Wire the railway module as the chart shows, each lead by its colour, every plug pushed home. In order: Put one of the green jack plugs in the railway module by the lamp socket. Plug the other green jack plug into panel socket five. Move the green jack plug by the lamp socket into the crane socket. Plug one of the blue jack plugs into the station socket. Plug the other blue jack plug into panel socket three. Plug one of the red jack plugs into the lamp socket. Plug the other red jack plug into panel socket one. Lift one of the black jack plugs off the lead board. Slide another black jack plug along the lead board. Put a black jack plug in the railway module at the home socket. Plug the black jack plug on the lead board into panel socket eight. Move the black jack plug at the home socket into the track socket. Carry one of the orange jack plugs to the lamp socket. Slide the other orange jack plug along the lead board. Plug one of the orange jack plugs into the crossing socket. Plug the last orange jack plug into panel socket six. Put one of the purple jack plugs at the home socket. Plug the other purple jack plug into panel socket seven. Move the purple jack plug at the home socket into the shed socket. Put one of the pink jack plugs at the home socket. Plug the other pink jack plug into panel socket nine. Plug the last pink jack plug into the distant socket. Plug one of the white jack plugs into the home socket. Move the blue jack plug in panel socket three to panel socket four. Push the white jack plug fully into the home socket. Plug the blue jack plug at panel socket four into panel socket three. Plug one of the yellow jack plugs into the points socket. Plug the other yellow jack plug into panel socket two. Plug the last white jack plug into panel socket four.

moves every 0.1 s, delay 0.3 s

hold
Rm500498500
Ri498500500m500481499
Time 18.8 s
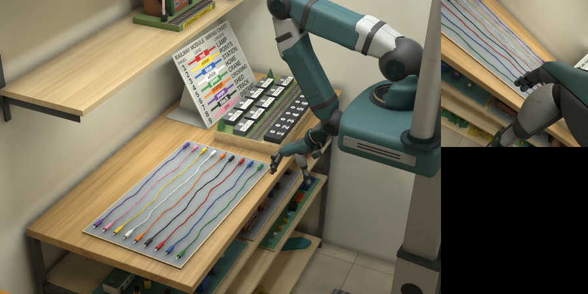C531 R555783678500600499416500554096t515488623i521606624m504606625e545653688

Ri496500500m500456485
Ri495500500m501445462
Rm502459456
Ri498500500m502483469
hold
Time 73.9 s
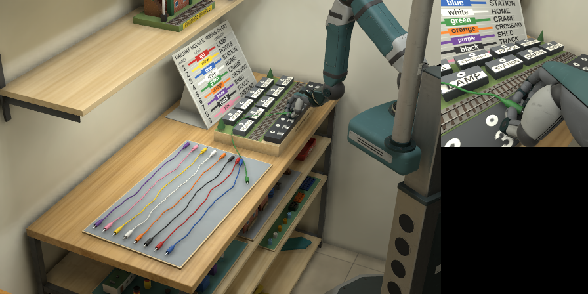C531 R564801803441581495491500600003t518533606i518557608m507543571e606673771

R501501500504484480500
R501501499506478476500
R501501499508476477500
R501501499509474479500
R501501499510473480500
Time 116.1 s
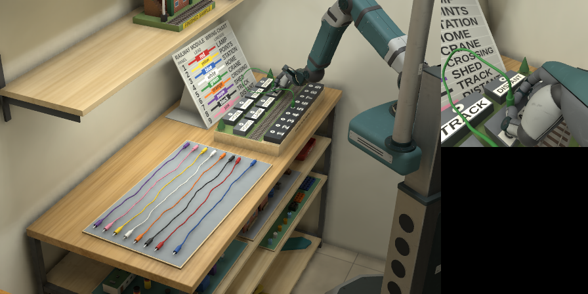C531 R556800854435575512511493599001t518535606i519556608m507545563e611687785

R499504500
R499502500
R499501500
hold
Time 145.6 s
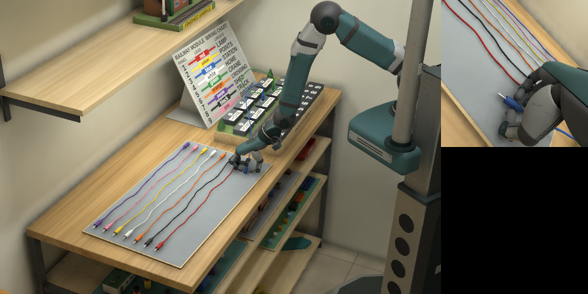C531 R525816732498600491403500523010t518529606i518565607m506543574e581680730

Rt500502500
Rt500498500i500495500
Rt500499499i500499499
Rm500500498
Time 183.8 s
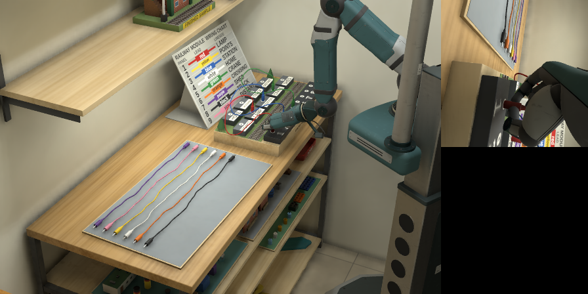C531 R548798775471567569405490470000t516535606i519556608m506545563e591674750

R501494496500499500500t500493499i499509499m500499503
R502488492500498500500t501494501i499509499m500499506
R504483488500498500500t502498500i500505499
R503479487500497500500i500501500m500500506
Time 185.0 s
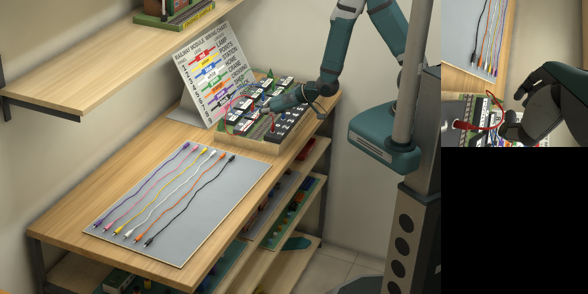C531 R545773762468574559407487467011t517528606i518565608m506543574e615651734

R468498502474519497500
R467506502475520497500
R469516502476520497500
R469525501477521497500
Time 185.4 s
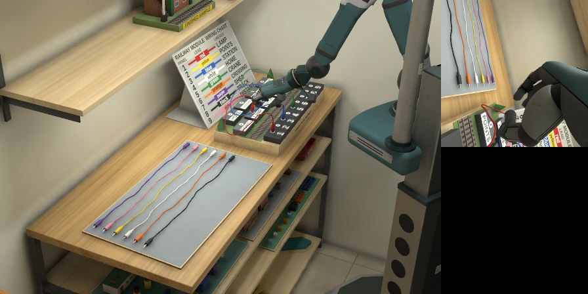C531 R537768760482593533402482496011t517529606i518565608m506543574e619649733

R469535500478521497500
R472542498481519497500
R479545496487513498500
R487545493493506500500
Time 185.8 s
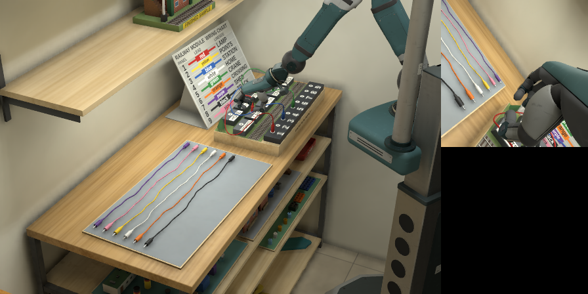C531 R525776759492600503405492530011t517529606i518565608m506543574e605657737

R492544492
R495540492500499501500
R498526494
hold
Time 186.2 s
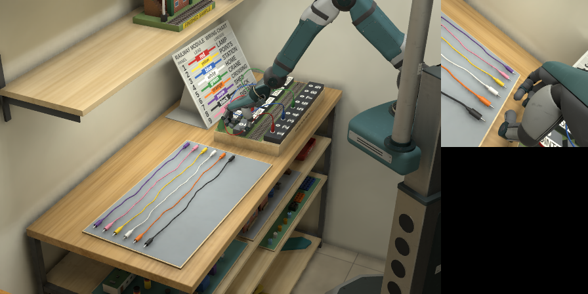C531 R517794757494599487411501546011t517529606i518565608m506543574e591670740

hold
R501500500500500500500
R500502499
R498510492500498500500
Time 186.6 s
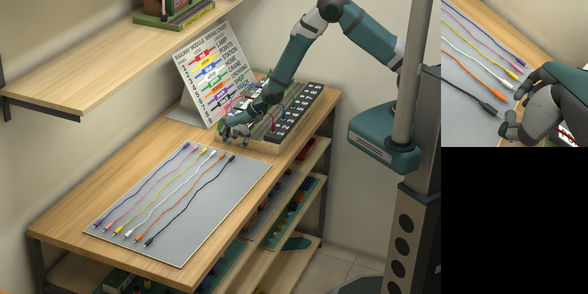C531 R516803755494599487410500545011t517529606i518565608m506543574e587674740

R496517485500496500500
R497521486
R498520491500498500500
R500515496
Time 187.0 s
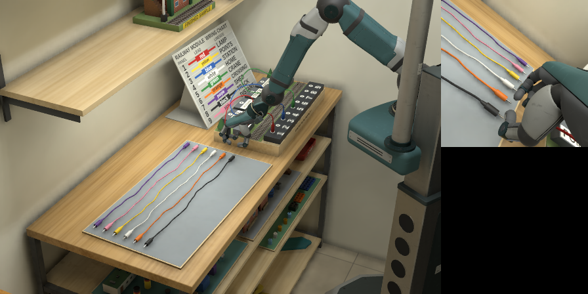C531 R515806753494599487410500543011t517529606i518565608m506543574e584677740

R502511497
R505509497
R507507497
R505503498
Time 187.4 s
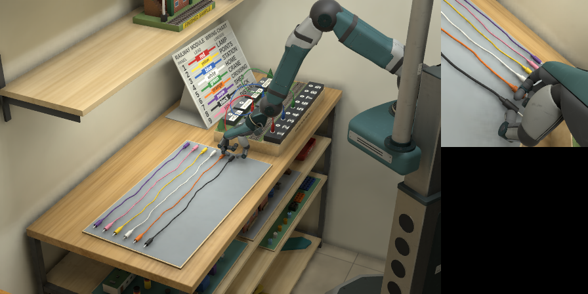C531 R515814749495599487409500541011t517529606i518565608m506543574e581682739

R502501499
hold
hold
Rt500505500i500495500
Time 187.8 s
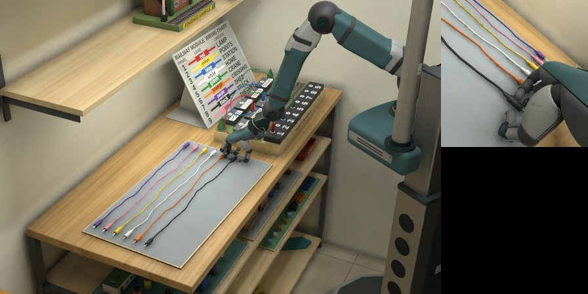C531 R517816748495599487409500541011t517529606i518565608m506543574e580683739

hold
Ri500495500
Ri500495500
Rt500501500i500495500
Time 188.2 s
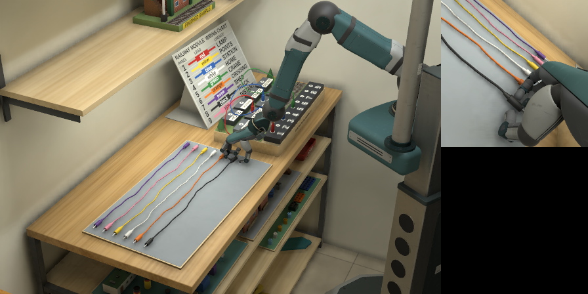C531 R517816748495599487409500541008t517531607i518563608m506543574e580683739

Rt500502500i500495500
Rt500499499i500499499
Rm500500498
R500500500501498500500
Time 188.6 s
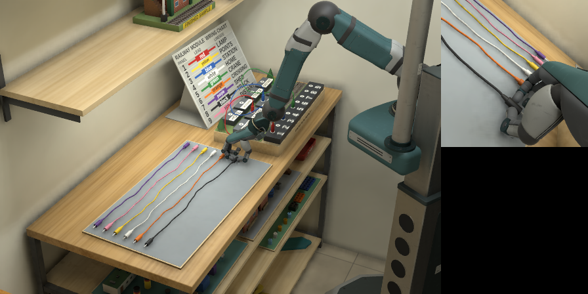C531 R517816748495599487409500541002t517533607i518557609m506543574e580683739

R500500500508489498500t501502500i501498500m500500497
R499500499515478496500i500498500
R499500499519473496500
R499501499520472497500
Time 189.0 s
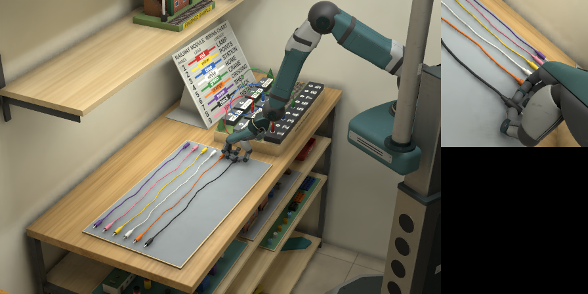C531 R517816748495599489408500538003t517532606i518558608m506543572e580683739

R500501499521473499500
R500501499521473501500
R501501499522474503500
R501502499522475506500
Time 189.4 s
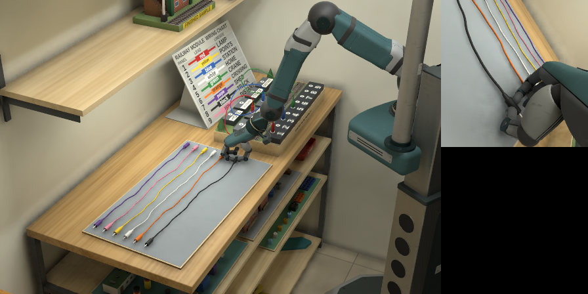C531 R516816749499599515400499501002t518533607i518557608m506543571e580683737

R501502499523477508500
R501502499524478510500
R501502499524481513500
R501502499523484515500
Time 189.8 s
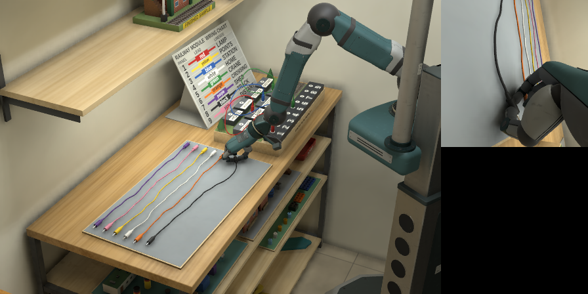C531 R515815750483589543406499465002t518533606i518557608m506543571e579684735

R502502500521487515500
R502502500518490513500
R501502500511495508500
hold
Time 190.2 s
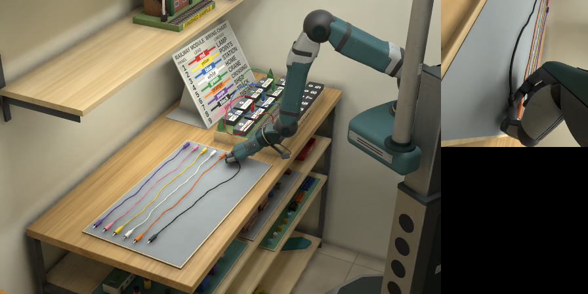C531 R515814750455565561419500441002t518533606i518557608m506543571e575691734

R500501500501500501500
hold
R500499500t500502499i500497499
R500492500t500504498i501495497m500500498
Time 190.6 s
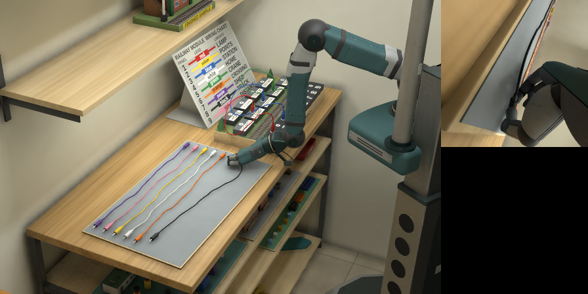C531 R514814750445552566423500436002t518533606i518557608m506543571e573695734

R500484500t500506497i501494496m500500497
R501479501498501500500t500504498i501496498m500500497
R504477501496503500500t500503499i500497499m500500497
R510470504488508501500
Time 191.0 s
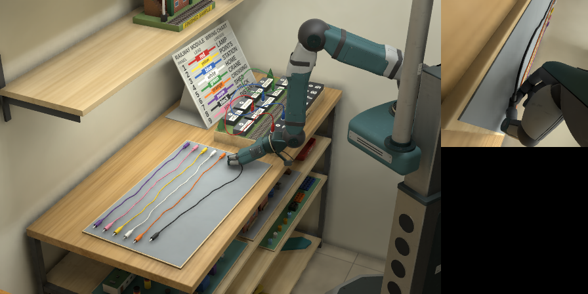C531 R514811750445552566423500436001t518534606i519556608m506543569e574692734

R516464507479513501500m500501498
R519461509475516501500i501497498
R520463510474517501500t501504498i501496498m500501498
R519465511475517502500t501505497
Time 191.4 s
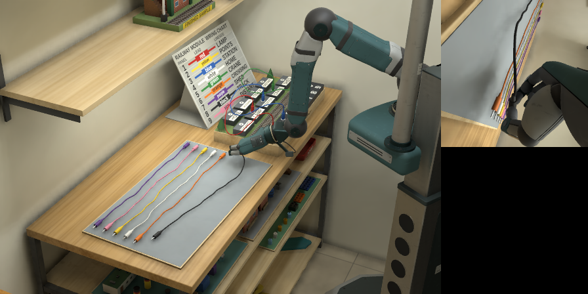C531 R517801751449559563419492442001t517534607i518556608m507543566e582679735

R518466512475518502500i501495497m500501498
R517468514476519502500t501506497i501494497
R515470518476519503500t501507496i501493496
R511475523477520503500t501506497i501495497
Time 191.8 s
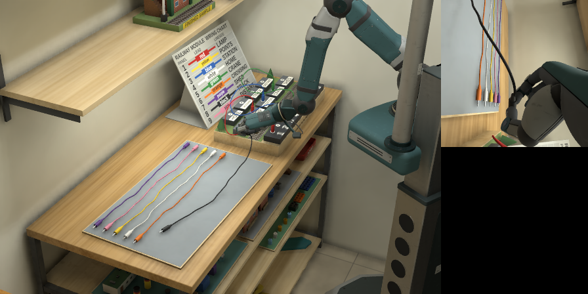C531 R526787754461579548408473470002t518534606i519556608m506545564e596663736

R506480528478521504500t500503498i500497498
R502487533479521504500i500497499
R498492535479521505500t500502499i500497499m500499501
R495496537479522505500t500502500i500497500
